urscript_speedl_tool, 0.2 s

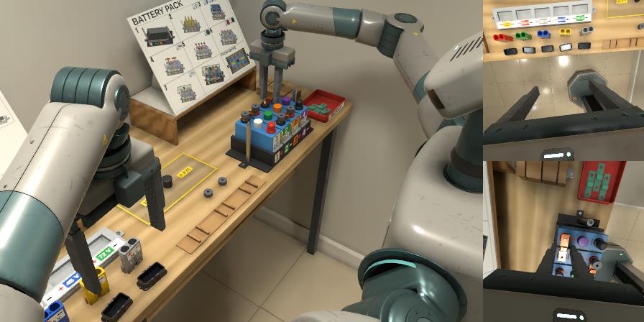R 90 681 1187, 0 100 0, 81 0 -58, 34. L -169 511 432, 0 100 0, 53 0 85, 128. Base. Camera 803, 0 62 79, 100 0 0

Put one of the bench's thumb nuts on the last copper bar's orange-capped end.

speedl(in_tool([-0.004, 0.003, -0.038, 0.00, 0.00, 0.00]), a=5) # right
rq_move(187) # right
speedl(in_tool([0.000, 0.000, 0.000, 0.00, 0.00, 0.00]), a=5) # left
rq_move(0) # left
set_base([0.000, 0.000, 0.00])
